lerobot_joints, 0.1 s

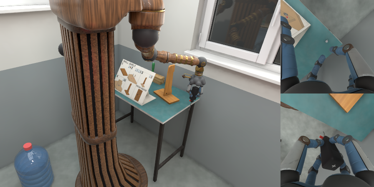R joints -57 60 92 78 -61 -82 -18, 716 -63 151, 0 0 -100, 99 -10 0, 34, tips 0 -28 176, 30 -8 178, 12 26 176, -22 9 175. L joints -50 -52 78 104 51 -89 -10, 263 719 140, 0 0 -100, -98 -20 0, 27, tips 0 24 178, 143 0 161, 0 -23 177, -144 0 158. Torso joints 540. Base. Camera -438 -1005 964, 48 72 -50, 85 -53 5
{"right_j1.pos": -56.9, "right_j2.pos": 60.0, "right_j3.pos": 92.2, "right_j4.pos": 77.7, "right_j5.pos": -60.5, "right_j6.pos": -82.0, "right_j7.pos": -17.6, "right_grip.pos": 18, "right_thumb_x.pos": 0.0, "right_thumb_y.pos": -27.7, "right_thumb_z.pos": 176.2, "right_index_x.pos": 30.4, "right_index_y.pos": -8.1, "right_index_z.pos": 177.8, "right_middle_x.pos": 12.4, "right_middle_y.pos": 26.4, "right_middle_z.pos": 176.3, "right_ring_x.pos": -21.8, "right_ring_y.pos": 8.6, "right_ring_z.pos": 175.2, "left_j1.pos": -50.2, "left_j2.pos": -52.4, "left_j3.pos": 77.9, "left_j4.pos": 103.9, "left_j5.pos": 50.8, "left_j6.pos": -89.1, "left_j7.pos": -9.8, "left_grip.pos": 14, "left_thumb_x.pos": 0.0, "left_thumb_y.pos": 23.7, "left_thumb_z.pos": 177.6, "left_index_x.pos": 142.6, "left_index_y.pos": 0.0, "left_index_z.pos": 160.7, "left_middle_x.pos": 0.2, "left_middle_y.pos": -22.6, "left_middle_z.pos": 177.3, "left_ring_x.pos": -144.4, "left_ring_y.pos": 0.1, "left_ring_z.pos": 158.3, "t1.pos": 540.4, "forward.pos": 0.0, "left.pos": 0.0, "turn_left.pos": 0.0}

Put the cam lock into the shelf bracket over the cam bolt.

{"right_j1.pos": -56.9, "right_j2.pos": 60.0, "right_j3.pos": 92.2, "right_j4.pos": 77.7, "right_j5.pos": -60.5, "right_j6.pos": -82.0, "right_j7.pos": -17.6, "right_grip.pos": 10, "right_thumb_x.pos": 1.0, "right_thumb_y.pos": 1.4, "right_thumb_z.pos": 158.2, "right_index_x.pos": -20.6, "right_index_y.pos": -2.2, "right_index_z.pos": 137.8, "right_middle_x.pos": 2.6, "right_middle_y.pos": -15.6, "right_middle_z.pos": 146.3, "right_ring_x.pos": 14.3, "right_ring_y.pos": 2.7, "right_ring_z.pos": 148.2, "left_j1.pos": -51.0, "left_j2.pos": -52.9, "left_j3.pos": 73.3, "left_j4.pos": 100.2, "left_j5.pos": 50.3, "left_j6.pos": -82.8, "left_j7.pos": -22.9, "left_grip.pos": 0, "left_thumb_x.pos": 0.0, "left_thumb_y.pos": 15.9, "left_thumb_z.pos": 173.8, "left_index_x.pos": 143.8, "left_index_y.pos": 0.0, "left_index_z.pos": 159.0, "left_middle_x.pos": 0.2, "left_middle_y.pos": -12.2, "left_middle_z.pos": 171.4, "left_ring_x.pos": -142.6, "left_ring_y.pos": -0.3, "left_ring_z.pos": 160.6, "t1.pos": 541.1, "forward.pos": 0.1, "left.pos": -0.1, "turn_left.pos": 0.0}
